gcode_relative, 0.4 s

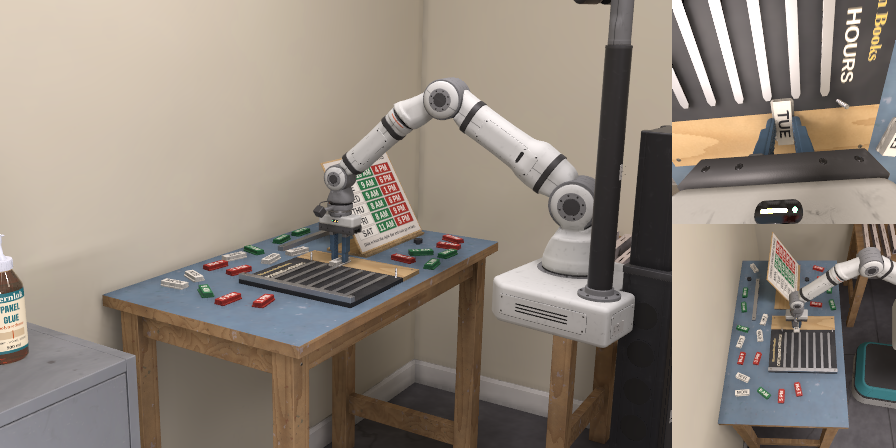R 676 139 32, 0 -1 -100, 99 14 0, 23. Base. Camera -816 1811 669, 65 -72 -24, -74 -67 0

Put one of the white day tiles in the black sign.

G91 G1 X-3.5 Y29.0 Z0.9 A0.5 B0.3 C0.0 S0.0
